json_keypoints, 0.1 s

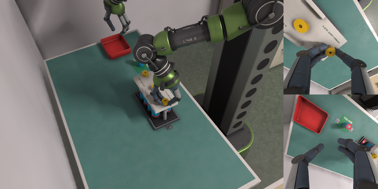R 363 -285 904, 0 0 -100, -58 82 0, 35, tips 0 -26 145, 12 26 146, -12 26 146. L 346 119 833, 1 0 -100, -64 77 -1, 17, tips 0 18 145, 12 -16 146, -12 -16 146. Base. Camera 635 618 1557, -24 -60 -76, -90 43 -6
{"right": {"points": [362.9, -284.7, 1024.1, 378.7, -307.1, 904.1, 347.2, -262.4, 904.0], "thumb": [0.0, -26.3, 145.3], "index": [11.5, 25.6, 146.3], "middle": [-11.5, 25.6, 146.3]}, "left": {"points": [344.6, 118.8, 952.8, 334.2, 132.5, 832.6, 357.7, 104.5, 833.0], "thumb": [0.0, 18.1, 144.8], "index": [11.5, -15.6, 146.4], "middle": [-11.5, -15.6, 145.9]}, "base": [0.0, 0.0, 0.000]}

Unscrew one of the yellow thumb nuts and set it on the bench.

{"right": {"points": [362.9, -284.8, 1024.0, 378.9, -307.4, 904.0, 347.0, -262.1, 904.0], "thumb": [0.0, -26.6, 145.4], "index": [11.5, 25.9, 146.4], "middle": [-11.5, 25.9, 146.4]}, "left": {"points": [345.1, 117.2, 953.3, 334.1, 118.6, 833.3, 356.0, 115.3, 833.3], "thumb": [0.0, 7.8, 141.0], "index": [11.5, -8.2, 144.1], "middle": [-11.5, -8.3, 143.3]}, "base": [0.1, -0.2, 0.000]}
